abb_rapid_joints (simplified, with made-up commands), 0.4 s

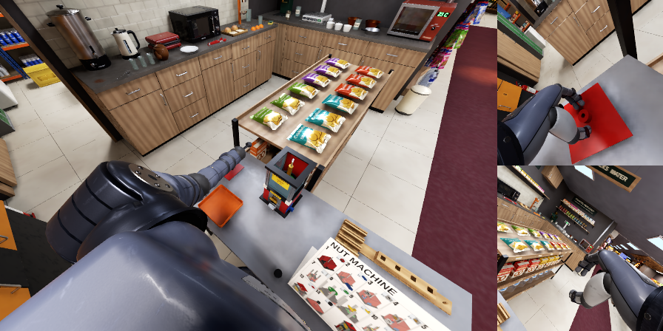R joints 96 107 -86 126 107 -28 -12, 460 -370 560, 51 24 -82, 75 34 57, 37, tips 15 20 124, 23 73 125, 6 73 126, -10 40 66, -21 39 60. L joints 23 25 -8 46 -12 -67 92, 499 536 34, 0 0 -100, -1 -100 0, 42, tips 15 -18 124, 24 -75 125, 7 -75 125, -10 -40 66, -22 -39 59. Torso joints 879. Base. Head 40 52. Camera 108 48 823, 47 40 -79, 65 -76 0
T_ROB_R: MoveAbsJ [95.5,107.3,-85.6,125.8,106.6,-27.9,-12.5], v10, fine, tool0;
T_ROB_R: g_MoveTo 37.5;
T_ROB_R: Set_thumb [15.1,20.3,124.5];
T_ROB_R: Set_index [23.4,73.0,125.3];
T_ROB_R: Set_middle [6.3,72.5,125.6];
T_ROB_R: Set_ring [-9.7,40.3,65.9];
T_ROB_R: Set_little [-21.0,38.7,59.8];
T_ROB_L: MoveAbsJ [23.1,24.8,-7.6,46.0,-12.2,-66.7,92.0], v10, fine, tool0;
T_ROB_L: g_MoveTo 42.4;
T_ROB_L: Set_thumb [15.3,-17.9,124.2];
T_ROB_L: Set_index [23.9,-75.4,124.9];
T_ROB_L: Set_middle [6.8,-75.3,125.0];
T_ROB_L: Set_ring [-10.0,-40.4,66.1];
T_ROB_L: Set_little [-21.6,-39.3,59.4];
Set_torso [878.8];
Set_base [0.0,0.0,0.0];
Set_head [40.2,52.1];

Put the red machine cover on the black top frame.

T_ROB_R: Set_thumb [14.4,20.0,124.5];
T_ROB_R: Set_middle [6.3,72.5,125.7];
T_ROB_R: Set_ring [-9.7,40.3,65.4];
T_ROB_R: Set_little [-21.2,39.1,59.4];
T_ROB_L: MoveAbsJ [24.0,24.3,-8.0,43.1,-12.7,-64.7,92.8], v30, fine, tool0;
T_ROB_L: g_MoveTo 42.5;
T_ROB_L: Set_thumb [15.4,-17.7,124.2];
T_ROB_L: Set_middle [6.7,-75.4,125.0];
T_ROB_L: Set_little [-20.9,-39.4,58.9];
